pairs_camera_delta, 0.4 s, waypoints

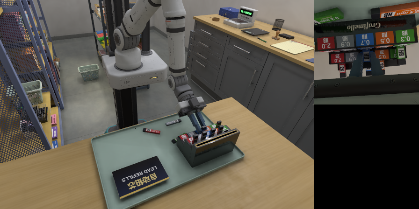R 171 92 740, 37 86 -36, 91 -24 34, 15. Base. Camera 1460, 2 -79 -61

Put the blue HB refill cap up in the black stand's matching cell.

position x=+0 y=-1 z=-1 rotation rx=+0.1 ry=+0.0 rz=+0.0 grip=+11
